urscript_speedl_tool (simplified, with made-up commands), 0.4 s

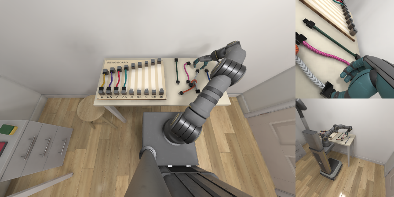R 378 579 517, -1 100 0, -90 0 43, 32, tips 13 17 105, 18 61 105, 3 62 105. Base. Head 0 66. Camera 1415, 0 91 41, 100 0 0

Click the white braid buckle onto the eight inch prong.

speedl(in_tool([0.095, -0.028, -0.059, 0.00, 0.00, -0.47]), a=5)
rq_move(143)
set_thumb([0.000, 0.000, 0.000])
set_index([0.000, 0.000, 0.000])
set_middle([0.000, 0.000, 0.000])
set_base([0.000, 0.000, 0.000])
set_head([0.00, 0.00])
